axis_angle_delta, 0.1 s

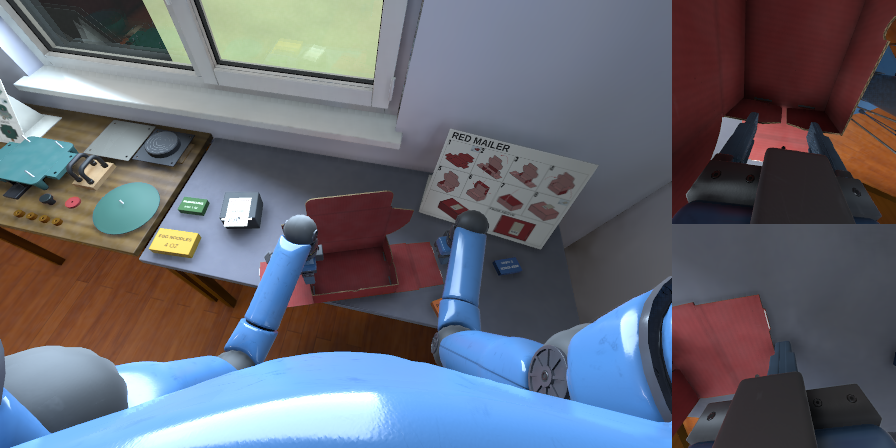R 449 -366 24, 1 0 -100, 8 -100 0, 0. L 411 65 86, 0 0 -100, -100 -8 0, 71. Base. Head -2 59. Camera 93 -3 867, 51 -2 -86, -4 -100 0

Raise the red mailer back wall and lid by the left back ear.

right position: 0.3 0.3 -1.3; rotation: 0.03 0.71 0.71 0.7; gripper: 0.0
left position: 0.2 0.1 -1.1; rotation: 0.04 1.00 0.04 1.2; gripper: 7.2
base: 0.0 0.0 0.0
